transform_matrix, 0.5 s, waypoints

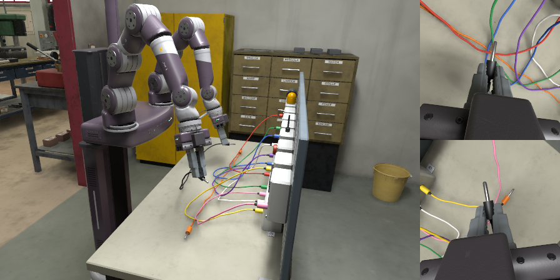R 435 -396 193, 29 -26 -92, -68 -74 0, 13. L 408 65 122, 37 -6 -93, 32 -93 19, 13. Base. Camera 670 -1162 591, -24 91 -35, 96 27 2
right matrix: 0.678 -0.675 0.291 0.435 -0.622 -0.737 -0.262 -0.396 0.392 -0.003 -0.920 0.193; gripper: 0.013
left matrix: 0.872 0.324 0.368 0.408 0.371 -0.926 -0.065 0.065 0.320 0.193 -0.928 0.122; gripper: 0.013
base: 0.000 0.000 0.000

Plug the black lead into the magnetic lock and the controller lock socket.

right matrix: 0.865 -0.341 0.369 0.501 -0.314 -0.940 -0.131 -0.442 0.391 -0.002 -0.920 0.207; gripper: 0.000
left matrix: 0.931 0.141 0.336 0.457 0.215 -0.957 -0.196 -0.022 0.294 0.255 -0.921 0.109; gripper: 0.000
